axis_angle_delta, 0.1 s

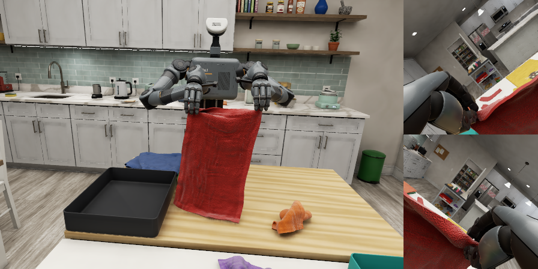R 677 -166 1199, 42 -8 -90, 89 -16 43, 4, tips 17 44 120, 25 64 125, 6 64 125, -13 57 122. L 720 70 1225, 44 -6 -90, -88 16 -44, 0, tips 17 -45 121, 24 -57 124, 6 -57 124, -13 -52 121. Base. Camera 1638 -246 1388, -95 11 -28, 10 99 3

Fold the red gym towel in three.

right position: 0.2 0.8 2.9; rotation: -0.04 -1.00 0.00 1.1; gripper: 0.0; thumb: 0.4 2.1 -1.1; index: -0.2 -2.0 -0.7; middle: 0.0 -1.2 -0.5; ring: 0.0 -0.1 0.0
left position: 0.3 0.9 3.0; rotation: -0.35 -0.93 0.00 1.4; thumb: 0.4 -2.4 -1.3; index: -0.1 1.8 -0.8; middle: 0.0 0.9 -0.4; ring: 0.0 0.0 0.0
base: 0.0 0.0 0.0
